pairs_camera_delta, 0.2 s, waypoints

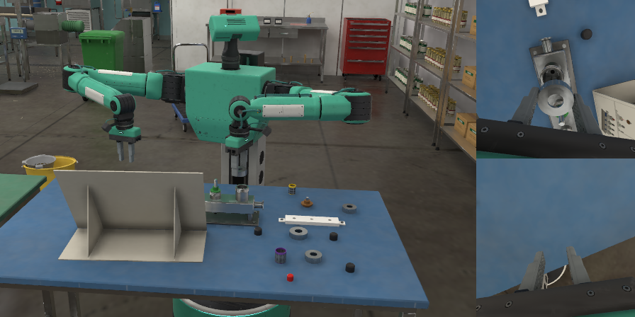R -420 -2 1909, -1 94 34, -93 -13 33, 33. L 4 37 1675, -1 94 34, -45 30 -84, 50. Base. Camera 1634, 2 -94 -34

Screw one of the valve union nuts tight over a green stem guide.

R: position x=+0 y=+0 z=+0 rotation rx=+0.3 ry=-0.1 rz=+0.3 | L: position x=-50 y=-8 z=+4 rotation rx=-0.1 ry=+0.3 rz=+0.8 grip=-16 | base forward=+1 left=+0 turn_left=+0.0
